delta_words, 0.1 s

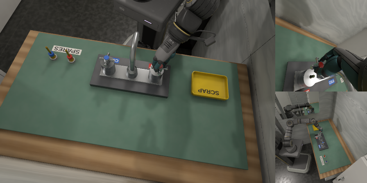R 100 459 283, -1 100 0, -78 0 -62, 7, tips 13 25 104, 13 54 105, 5 37 55. Base. Camera 616, 5 92 39, 100 -5 0

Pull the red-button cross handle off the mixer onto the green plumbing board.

R left 3 down 38 near 49 ccw 5 close 7t501512497i502486495m500500498 B500500500
